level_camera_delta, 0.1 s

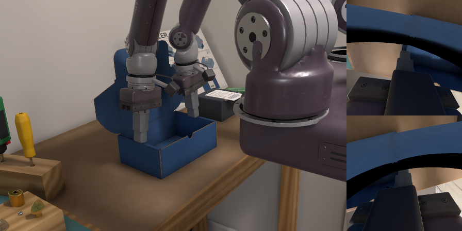R 39 358 988, 10 99 10, 67 -14 73, 0. L -99 358 830, -9 99 -10, 66 14 74, 0. Base. Camera 1300, -2 35 94, 100 5 0

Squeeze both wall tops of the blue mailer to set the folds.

R502511499500500500500 L501512499500500500500 B500500500
